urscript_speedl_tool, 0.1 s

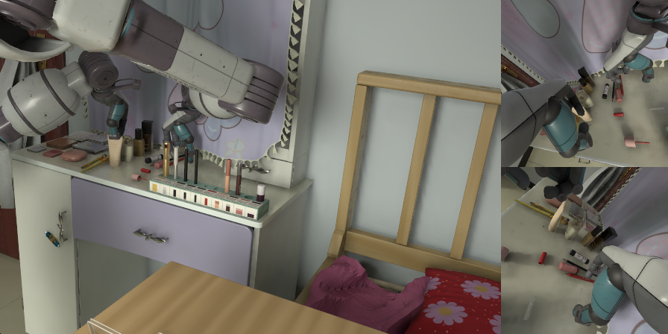R -182 512 1537, 19 98 2, -68 12 72, 44, tips 21 14 150, 21 102 151, 9 55 93. L -359 439 1440, 0 100 0, 3 0 -100, 8, tips 24 -38 133, 26 -78 135, 9 -54 93. Base. Camera 551, 3 33 94, 100 -8 0

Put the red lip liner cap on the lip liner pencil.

speedl(in_tool([-0.003, 0.002, 0.012, 0.00, 0.00, 0.00]), a=5) # right
rq_move(160) # right
set_thumb([0.000, 0.000, 0.000]) # right
set_index([0.000, 0.000, 0.000]) # right
set_middle([0.000, 0.000, 0.000]) # right
speedl(in_tool([0.000, 0.000, 0.000, 0.00, 0.00, 0.00]), a=5) # left
rq_move(239) # left
set_thumb([0.000, 0.000, 0.000]) # left
set_index([0.000, 0.000, 0.000]) # left
set_middle([0.000, 0.000, 0.000]) # left
set_base([0.000, 0.000, 0.00])
